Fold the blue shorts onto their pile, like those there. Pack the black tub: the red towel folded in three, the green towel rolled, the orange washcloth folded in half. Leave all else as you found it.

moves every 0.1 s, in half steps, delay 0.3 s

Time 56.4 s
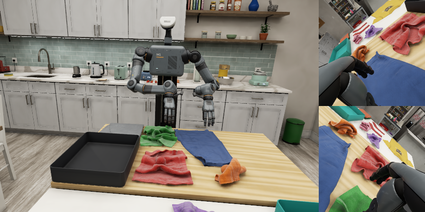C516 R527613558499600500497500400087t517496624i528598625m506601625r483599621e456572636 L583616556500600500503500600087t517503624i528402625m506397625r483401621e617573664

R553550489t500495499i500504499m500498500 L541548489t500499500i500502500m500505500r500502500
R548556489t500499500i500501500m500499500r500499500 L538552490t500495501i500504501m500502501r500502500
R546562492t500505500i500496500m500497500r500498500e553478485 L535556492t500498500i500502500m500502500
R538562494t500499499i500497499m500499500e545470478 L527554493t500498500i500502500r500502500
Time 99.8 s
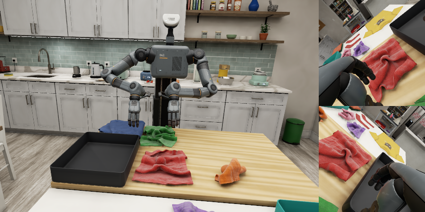C516 R474612531500600501499501400052t516513624i527580625m506581625r484581621e412558620 L525612533500600500501500600052t516488623i527419625m506419624r484419621e599572612

R542520476499504502500 L533518475500504500500
R528514484498504499500 L525512482500504500500
R514506492 L512506491
R504502498
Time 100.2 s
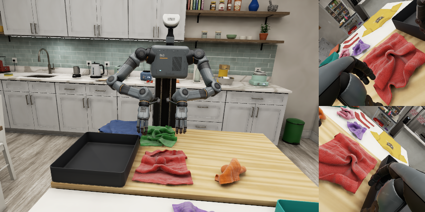C516 R487619524499600501494500400052t516513624i527580625m506581625r484581621e424566612 L535618525500600500507500600052t516488623i527419625m506419624r484419621e604569611

hold
hold
L500500500
Ri500501500 L500502500t500498500i500501500m500501500r500501500
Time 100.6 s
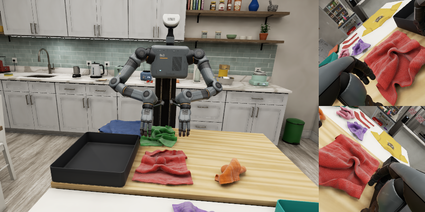C516 R490620522500600500492500400052t516513624i527580625m506581625r484581621e426567611 L537620524500600500508500600052t516488623i527420625m506419624r484419621e605569611

R501508491 L499510497t501495500i500502500
R502518480497500501500t500499500i500501500m500501500r500501500 L499520495498500499500t500498500
R504528470496500500500 L500532493496500500500t500497500i500502500m500501500r500503500
R504536465495500501500t501498500i500501500m500501500r500501500e522504483 L501542491496500500500t501489499i500507500m500504500r501506500
R505542468495500501500r500501500e522506483 L501548491495500501500t500496500i500504500r500504500
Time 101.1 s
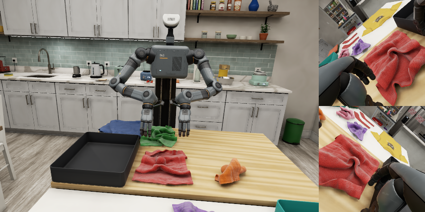C516 R490621521500600500492500400052t516513624i527581625m506581625r484581621e427568610 L537621523500600500508500600048t517485623i527421625m506420624r484420621e604569611

R505542473496500500500i500501500m500501500r500501500e523508488 L501548491493500500500t500497500i500505500m500505500r500505500
R503546483e522510494 L501548494493500500500m500505500
R501544487 L501546494493500500500t500498500m500501500r500504500
R501542491 L500544496495500501500t501487498i499507499m500502500
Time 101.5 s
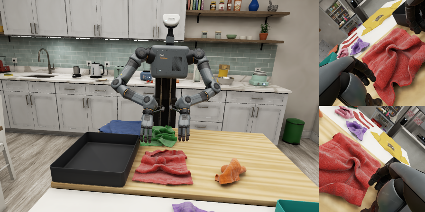C516 R491629514499600496492496400055t517511624i527582625m506582625r484582621e432569607 L537630521500600496508504600038t517478623i526426625m506424624r485425621e601572612

R500538496 L499540497495500501500t500498500i500502500m500503500
R498532499 L499532497496500500500t500497500i500503500m500503500
R498522499 L500522500496500500500t499505501i500498500
R500510500 L500510500
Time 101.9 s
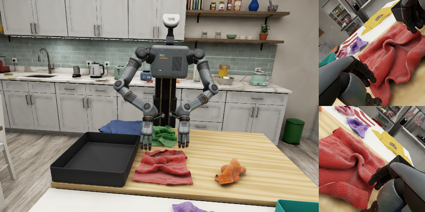C516 R491638511500600496492496400056t517511624i527582625m506583625r484583621e436571606 L537640520499600492508508599027t518472623i526431624m506427624r485429621e598574614

Li500498500
hold
R500500500 Lt500501500
L500500500
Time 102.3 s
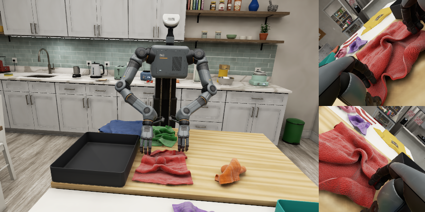C516 R491642511500600496492496400056t517511624i527582625m506583625r484583621e437572606 L537644520499599490508510599030t517476623i526430624m506429624r485429621e596575615

R504502498497500501500 L500502500
R507504495 L501506498
R509506493 L499508497
R507510492 L499508497
R506512494 L500510500
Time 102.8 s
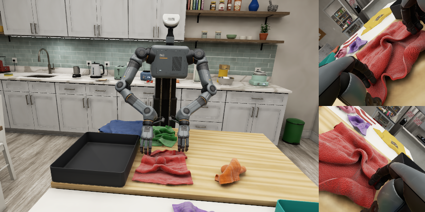C516 R491643510499600494492494400056t517511624i527582625m506583625r484583621e438572606 L537645520499599490508510599031t517477623i526430624m506429624r485429621e596575615

R504514498 L500510500
R503512499 L500508500
R502512501 L500504500
R502510501 L500504500
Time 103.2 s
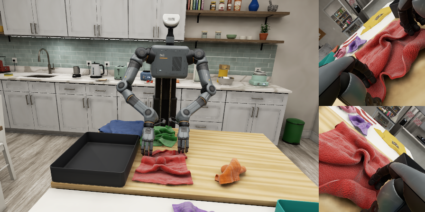C516 R493645509499600495492494400056t517511624i527582625m506583625r484583621e441573605 L537647519499599490508510599031t517477623i526430624m506429624r485429621e595575614

R499508502 L500504500
hold
hold
Rt499500500
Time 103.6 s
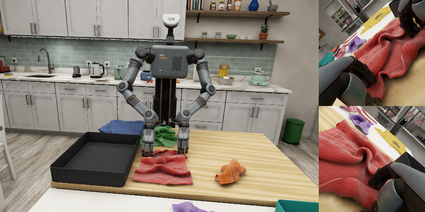C516 R493647509499600494492494400056t517511624i527582625m506583624r484583621e442573605 L537648519499599490508510599031t517477623i526430624m506429624r485429621e594575614

R498504499i500501500 L500502500
L500504500
R499506502t499500500 L500504500
L498504499
R497504501 L499506497
L501506498
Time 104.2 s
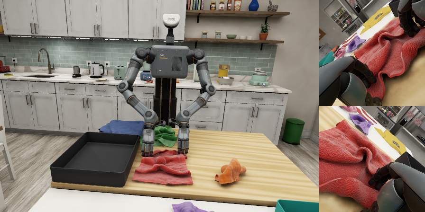C516 R493647509499600494492494400056t517511624i527583625m506583624r484583621e442573605 L537648519499599489508511599031t517477623i526430624m506429624r485429621e594575614

L501506498
R500506500
hold
Rt500501500i500498500m500498500r500498500 L500504500t500499500i500501500m500501500r500501500
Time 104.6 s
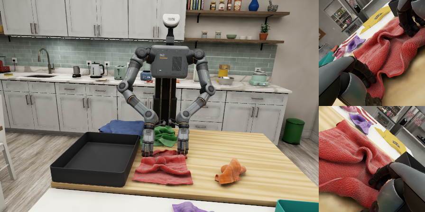C516 R493647509500600494492494400056t517511624i527583625m506583624r484583621e442573605 L537649519499599490508511599031t517477623i526430624m506429624r485429621e593575614

R497506501t500504500m500499500r500495500 Lt501495500i500502500r500505500
R499506502t501511500i500495500m500497500 L502506501t501489498i500505499m500503499
R498506503t502521497i499489499m500494499r500496500 Lt502481496i499509498m500505499r500504500
R498506503t502525496i499487499m500492499 Lt502481495i499510498m500506499r500503500
Rt502522495i499486498m500491499r500495500 Lt501488496m500505499r500503500
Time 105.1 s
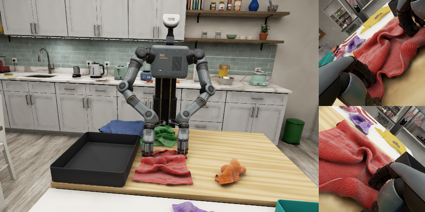C516 R493647509500600494492494400055t516511624i527582625m506582624r484580621e442573605 L537649519499599490508510599028t517475623i526431624m506430624r486432621e593575614

R500504504t500507499i499492499m500493500r501492500 L500502500t500497499m500504499r500504500
Rt499496502i500498500r501491500 L500504500t499504502i500501500m500502500r500504500
R499504506t499493503m500497501r501493500 Lt499506503i500499501
R500506504t499493502r500498500 Lt499507503m500500501r500503500
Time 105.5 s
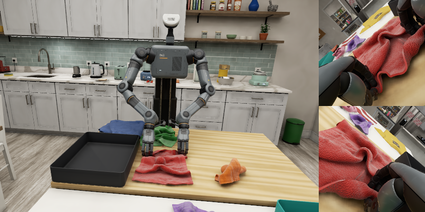C516 R493647510499600494492494400018t519537620i525568624m506574623r485575621e441574605 L537650519499599490508510599002t518456619i525440623m506437623r486436621e593575615

R500506504t499493501i500502500m500499500r500502500 L501504503i500498501
Rt499492501i500502501m500500501r500504500 Lt500504501r500501500
R499508506t500495501i500500501m500498500r500501500 Lt500507502i500497501m500500501r500496500
Rt500498501i500502501m500500501r500499500 Lt500508502i500497502
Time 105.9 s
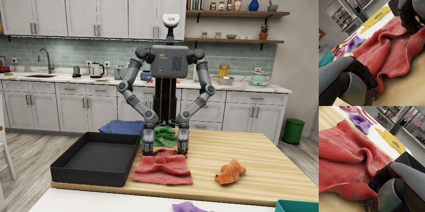C516 R493647510499600494492494401023t517530622i525568624m506571624r486567621e441574606 L537650519499599489508511599007t517462622i525440623m506438623r486440621e593575615

R499508506t501505500i500499500m500499500r500495500 L502506501t499506502r500498500
Rt501513497i500494498m500496499 Lt500501501i500499500r500504500
R500508504t502521494i499488497m500493498 Lt500494499i500503499m500502500
R500506504t503527489i499484495m500490497r500498500 Lt501488497i499506498m500504499r500504500
